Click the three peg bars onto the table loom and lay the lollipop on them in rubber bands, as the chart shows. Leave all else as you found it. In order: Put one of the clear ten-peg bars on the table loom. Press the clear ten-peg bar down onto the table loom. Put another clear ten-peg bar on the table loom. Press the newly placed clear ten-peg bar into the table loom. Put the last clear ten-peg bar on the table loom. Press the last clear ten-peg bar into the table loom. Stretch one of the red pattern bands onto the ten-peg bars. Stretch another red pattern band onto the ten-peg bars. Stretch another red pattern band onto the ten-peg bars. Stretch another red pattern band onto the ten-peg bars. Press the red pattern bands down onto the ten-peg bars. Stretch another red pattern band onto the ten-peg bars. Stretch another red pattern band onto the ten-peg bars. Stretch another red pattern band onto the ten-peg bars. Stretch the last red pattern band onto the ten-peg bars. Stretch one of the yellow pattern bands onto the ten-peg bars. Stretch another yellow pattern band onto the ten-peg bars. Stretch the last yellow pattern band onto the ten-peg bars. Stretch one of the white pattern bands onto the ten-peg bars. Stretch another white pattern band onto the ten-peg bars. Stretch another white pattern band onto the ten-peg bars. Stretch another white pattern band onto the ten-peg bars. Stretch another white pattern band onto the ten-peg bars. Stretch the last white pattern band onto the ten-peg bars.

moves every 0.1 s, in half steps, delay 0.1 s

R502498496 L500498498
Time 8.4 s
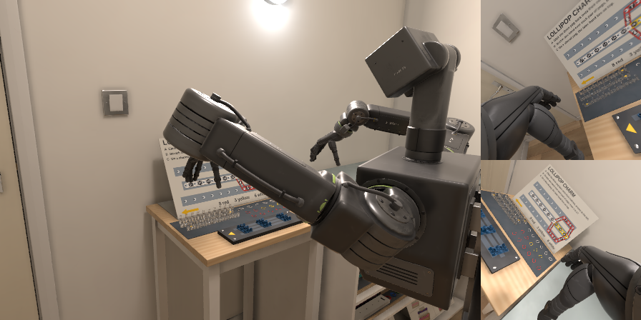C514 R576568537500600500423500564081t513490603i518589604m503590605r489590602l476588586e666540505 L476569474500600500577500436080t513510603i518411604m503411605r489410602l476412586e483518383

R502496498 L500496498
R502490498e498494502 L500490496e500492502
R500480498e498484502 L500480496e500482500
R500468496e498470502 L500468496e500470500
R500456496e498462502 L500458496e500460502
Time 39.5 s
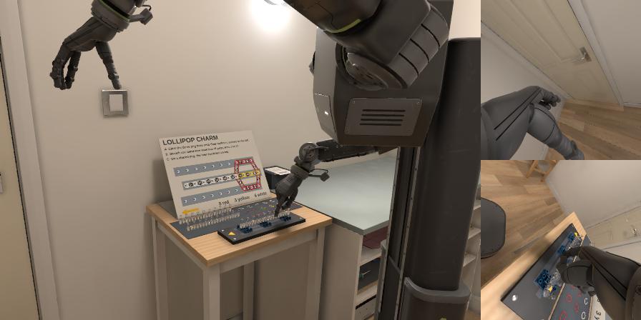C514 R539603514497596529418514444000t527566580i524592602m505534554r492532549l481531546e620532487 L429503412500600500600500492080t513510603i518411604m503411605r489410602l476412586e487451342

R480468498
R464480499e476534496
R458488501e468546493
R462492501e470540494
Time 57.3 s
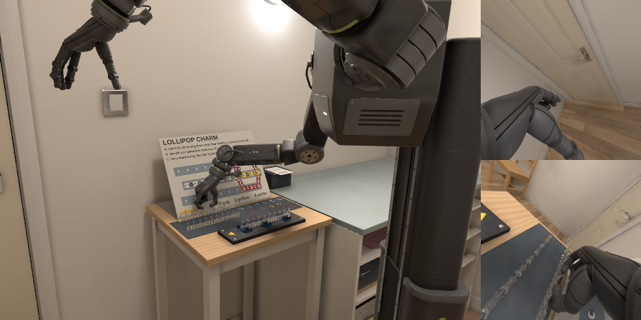C514 R471608524500600500417500444014t514521590i515557592m505538554r492534549l482534544e558551516 L429503412500600500600500492080t513510603i518411604m503411605r489410602l476412586e487451342

R508438496m500499502r500501501
R518452492t500501499
R532468487m500500502r500500501
R554482479i501496499m500500501e554500493
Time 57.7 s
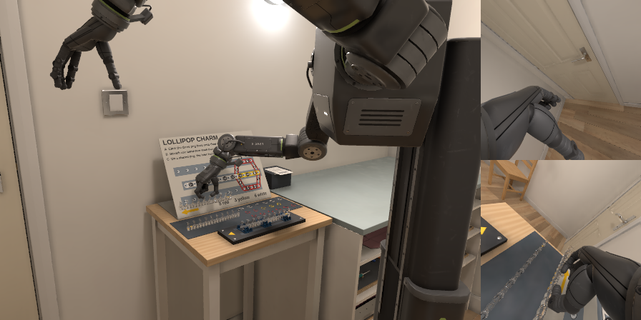C514 R472599523500600500417500444014t514521591i514557592m505537556r492535550l482534545e561548519 L429503412500600500600500492080t513510603i518411604m503411605r489410602l476412586e487451342

R580492471t500502499i501496498
R603496460i501495498m500500499r500500499
R621498454m500500498l500500499
R627498452500498500500
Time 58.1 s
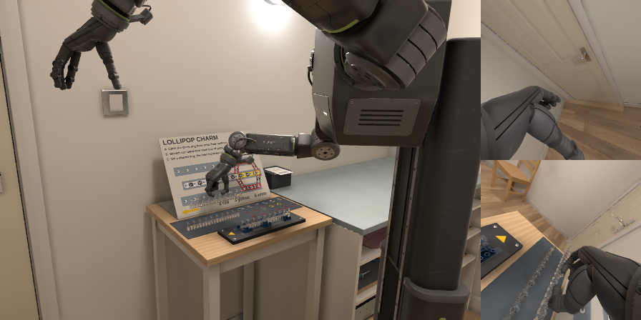C514 R483596519500600500417500444014t514521591i515557592m505537557r491535550l482534545e573548518 L429503412500600500600500492080t513510603i518411604m503411605r489410602l476412586e487451342

R627500452r500501499l500501499
R615500456
R601500462
R582502469
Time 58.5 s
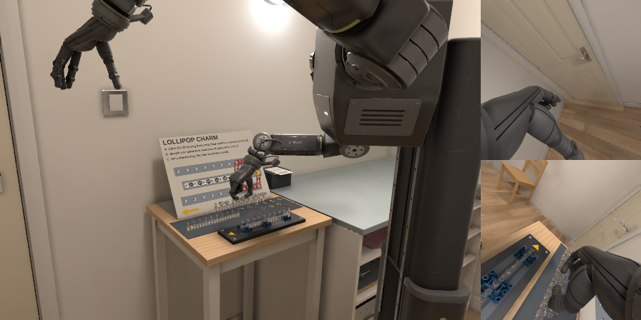C514 R504596512499600500418500443014t514521591i515557592m505537555r492536549l482535544e593544511 L429503412500600500600500492080t513510603i518411604m503411605r489410602l476412586e487451342

R562506477
R542516483
R524530492
R512536496
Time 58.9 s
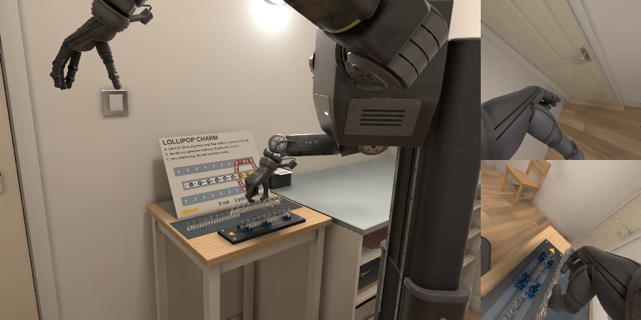C514 R515597507499600500418500443014t514521591i515557592m505537555r492536549l482535544e604541506 L429503412500600500600500492080t513510603i518411604m503411605r489410602l476412586e487451342

R506534498
R502524498
R502512498
hold
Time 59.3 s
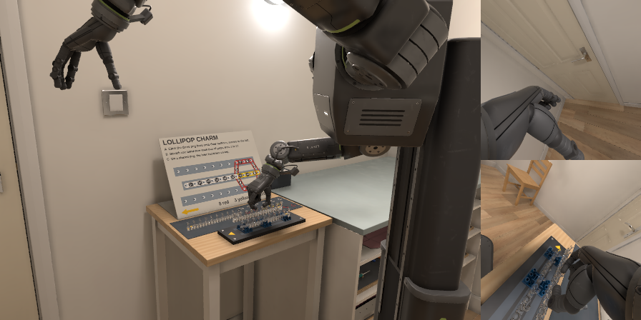C514 R516603507500600500418500443014t514521591i515557592m505537555r492536549l482535544e603542504 L429503412500600500600500492080t513510603i518411604m503411605r489410602l476412586e487451342

hold
R502500498
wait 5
R502502500498502498500
R502506500496502496500
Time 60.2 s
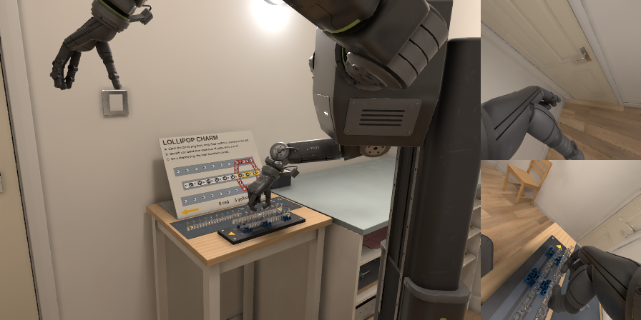C514 R516604507500600500418500443014t514521591i515557592m505537555r492536549l482535544e603542504 L429503412500600500600500492080t513510603i518411604m503411605r489410602l476412586e487451342

R502508500494502496500
R500510498494502496500
R500510498
R502510498
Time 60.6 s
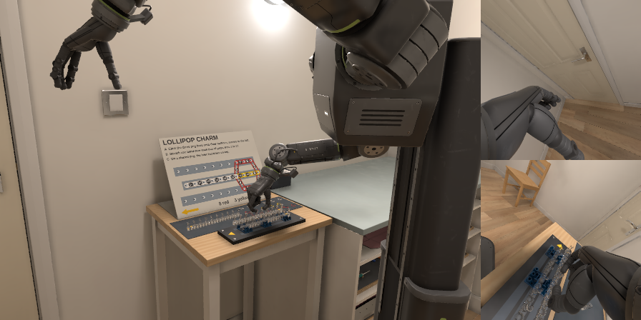C514 R516605507502600497417500444014t514521591i515557592m505537555r492536549l482535544e602543504 L429503412500600500600500492080t513510603i518411604m503411605r489410602l476412586e487451342

hold
Ri500496499
hold
Rt501503499
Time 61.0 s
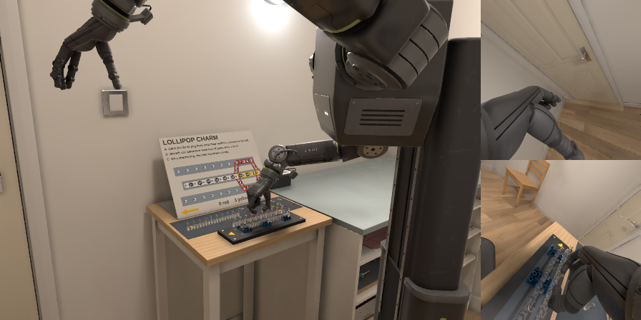C514 R516606507503600496417500444014t514521591i514557592m505537555r492536549l482535544e602543504 L429503412500600500600500492080t513510603i518411604m503411605r489410602l476412586e487451342

hold
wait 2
R502500500t500501499i500498499
Rt499500500i500499500
R502498500t500499500i500501500
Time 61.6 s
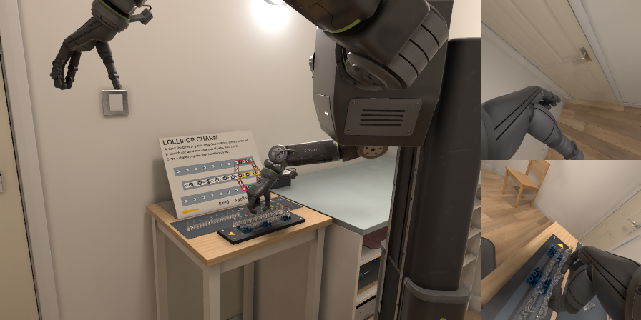C514 R516606507502600496417500444014t514521591i514557592m505537555r492536549l482535544e602543504 L429503412500600500600500492080t513510603i518411604m503411605r489410602l476412586e487451342

Rt500498500i500502500
Rt500497500i500503500
R502496498t500496500i500503500
R500494498i499505500m500500503r500499502l500500501
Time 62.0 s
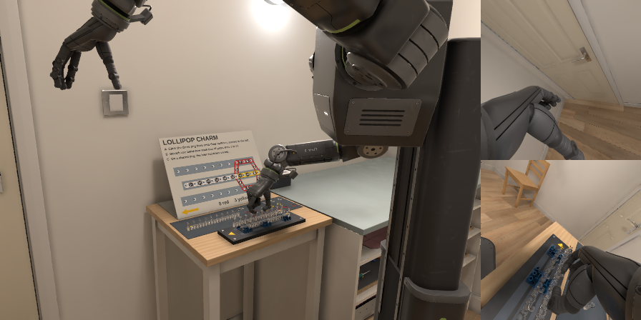C514 R516606507503600496417500444017t514518591i514559592m505537555r492536549l482535544e602543504 L429503412500600500600500492080t513510603i518411604m503411605r489410602l476412586e487451342

R500492498m500500505r500499504l501498504
R500486498t500499500m500500505r500500503
R502480498m500500504r500501503l500500503
R502474500m500500503r500500502l500500502
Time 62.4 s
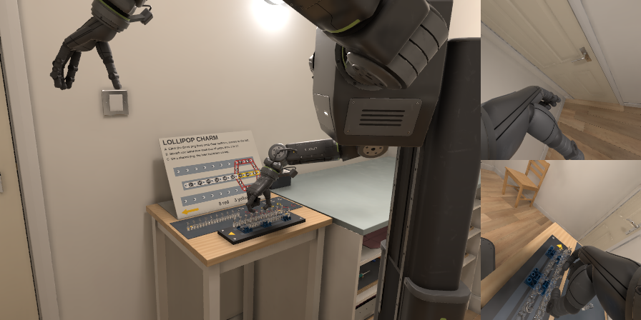C514 R516605507503600496417500444022t514516591i513564592m505537560r492535552l482533547e602543505 L429503412500600500600500492080t513510603i518411604m503411605r489410602l476412586e487451342

R502472500
R502476500l501499502
R502482498r500499501l500500501
Rl500500501
